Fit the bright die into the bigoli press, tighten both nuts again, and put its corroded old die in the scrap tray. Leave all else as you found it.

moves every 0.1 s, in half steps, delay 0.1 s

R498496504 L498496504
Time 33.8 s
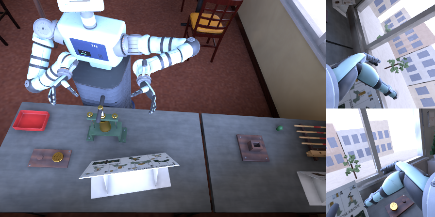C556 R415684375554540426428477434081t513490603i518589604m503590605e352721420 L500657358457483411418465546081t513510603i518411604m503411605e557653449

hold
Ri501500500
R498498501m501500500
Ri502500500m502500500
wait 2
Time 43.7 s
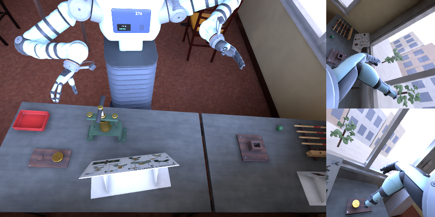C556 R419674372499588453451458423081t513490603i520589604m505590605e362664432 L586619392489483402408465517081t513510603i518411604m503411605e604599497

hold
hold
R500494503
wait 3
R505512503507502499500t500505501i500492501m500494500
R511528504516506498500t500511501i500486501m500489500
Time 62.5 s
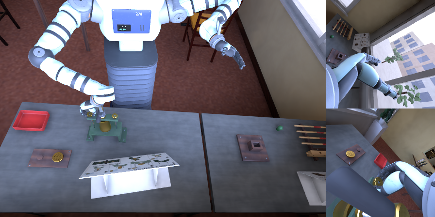C556 R436714374500600500400500498020t513522604i520554605m505555605e395648400 L586619392489483402408465517081t513510603i518411604m503411605e604600497

R497496502498446501500
R497496502500476500500
hold
hold
Rt499512497i500495499m500494498
Rt500504500i500499500m500498500
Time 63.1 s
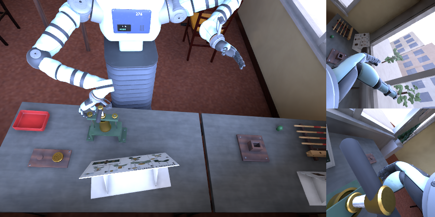C556 R436714374500600500406500466020t513522604i520554605m505555605e389654404 L586619391489483402408465517081t513510603i518411604m503411605e604600497

Rt500499500i500501500m500501500
Rt500499500i499502500m500501500
Rt500499500i500502500m500502500
Rt500498500i500503500m500503500
Rt500497500i500503500m500504500
Rt499497499
Rt499499500
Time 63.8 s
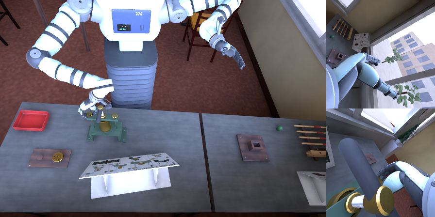C556 R436714374500600500406500466028t513518605i520558605m505558605e389653404 L586619392489483402408465517081t513510603i518411604m503411605e604600497

Ri500502500m500501500
Rm500501500
hold
R500498503500506500500
R500498503500532500500
R498498501500560500500
R500498500500584500500
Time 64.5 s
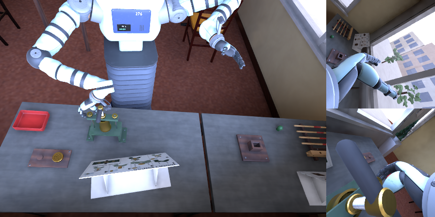C556 R436714374500600500403500476031t513517605i520561605m505561605e391651402 L586619392489483402408465517081t513510603i518411604m503411605e604600497

R498496501500598500500
R498496501500604500500e528478488
R498496501500606500500
R497496502500604500500
R497496502499604498500
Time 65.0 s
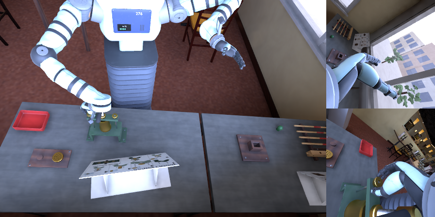C556 R436714374500600500416500554031t513517605i520561605m505561605e400644397 L586619391489483402408465517081t513510603i518411604m503411605e604599497

R497498502499604498500
R497498502500604500500
R496498501500604500500
R497498502499604498500
R497498502499604498500
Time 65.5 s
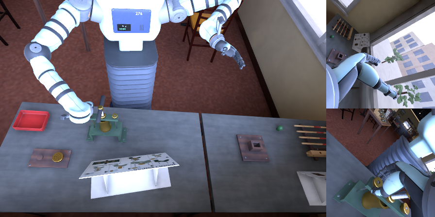C556 R436714374499600500501500600031t513517605i520561605m505561605e392643400 L586619392489483402408465517081t513510603i518411604m503411605e604600497

R497498502499604498500e426494542
R497498502498604497500
R497498502498604497500e429480546
R498498504499604498500
R498496504499602498500
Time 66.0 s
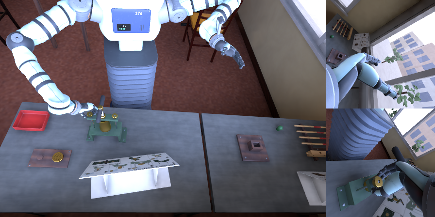C556 R436714374499600501590501544031t513517605i520561605m505561605e373640411 L586619392489483402408465517081t513510603i518411604m503411605e604600497

R498496504496594498500
R498498504497586500500e486444511
R501496504497574500500 Le499494498
R503496507499560498500e498476504
R505496506500552497500e479528522
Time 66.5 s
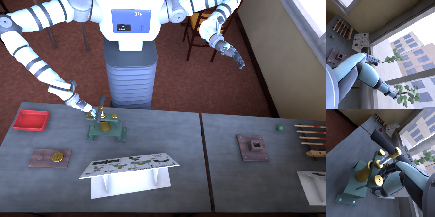C556 R435714374498600500591502460031t513517605i520561605m505561605e366627416 L586619392489483402408465517081t513510603i518411604m503411605e604600497

R500498503499552498500e474554528
R497496502497564500500
R497498502498586501500
R500496500497602500500
R502496499497606500500
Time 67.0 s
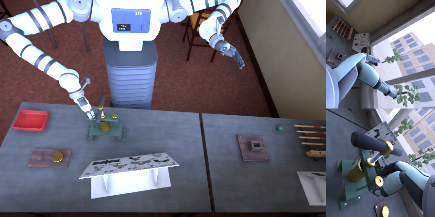C556 R435714375500600502552502414031t513517605i520561605m505561605e362639421 L586618392489483402408465517081t513510603i518411604m503411605e604599497

R502496499498606501500
R501496502498608501500
R500496503498598504500e567544456
R500498503498582504500
R500498503500556503500
